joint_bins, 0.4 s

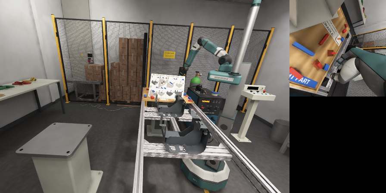R joints 15 51 108 -12 -52, 583 -161 146, -1 -49 -87, 88 41 -24, 24, tips 15 27 124, 21 66 125, 4 66 125. Torso joints 937. Base. Camera -168 1436 517, 61 -71 -34, -75 -66 5

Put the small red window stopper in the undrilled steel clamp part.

128 154 116 114 130 64 128 128 128 128 128 128 128 128 128 128 128 128 128
